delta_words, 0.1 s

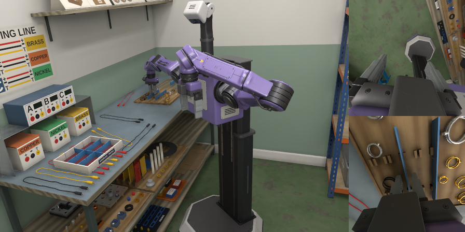R -222 675 2217, 0 100 0, 92 0 -39, 24. L 33 412 1068, 0 100 0, -46 0 89, 94. Base. Camera 714, -3 37 93, 100 8 0

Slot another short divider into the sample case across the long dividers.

R down 8 away 2 tipaway 0 L right 0
